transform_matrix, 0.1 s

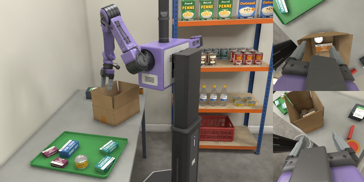R 423 -268 299, 20 71 -67, 96 -26 0, 94. L 391 168 269, 3 22 -98, 96 -28 -4, 82. Base. Camera -673 1216 777, 57 -74 -35, -80 -60 -4
right matrix: 0.176 0.965 0.196 0.423 0.648 -0.263 0.715 -0.268 0.741 0.002 -0.671 0.299; gripper: 0.094
left matrix: 0.286 0.958 0.025 0.391 0.934 -0.285 0.216 0.168 0.214 -0.038 -0.976 0.269; gripper: 0.082
base: 0.000 0.000 0.000

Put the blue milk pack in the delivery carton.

right matrix: 0.177 0.965 0.196 0.424 0.649 -0.264 0.713 -0.267 0.740 0.001 -0.673 0.299
left matrix: 0.587 0.809 0.031 0.395 0.796 -0.583 0.162 0.192 0.149 -0.070 -0.986 0.275
